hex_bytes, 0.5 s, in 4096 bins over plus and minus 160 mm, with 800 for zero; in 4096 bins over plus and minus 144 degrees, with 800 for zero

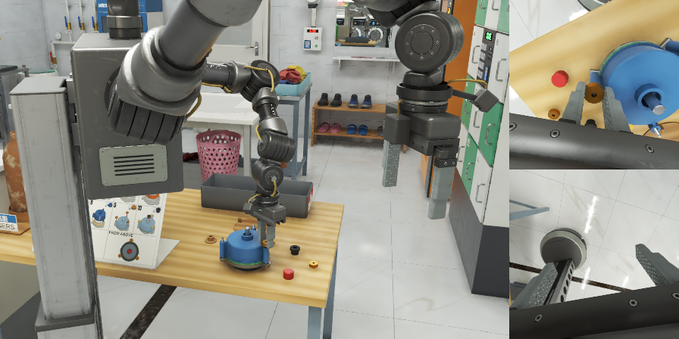R 223 259 649, 0 100 0, 26 0 -96, 110. L 38 665 1278, 0 100 0, -64 0 77, 24. Base. Camera 765, 0 33 94, 100 -1 0

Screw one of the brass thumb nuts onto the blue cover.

8008008008008008000007FB81180D7FF7FF600A42800800800
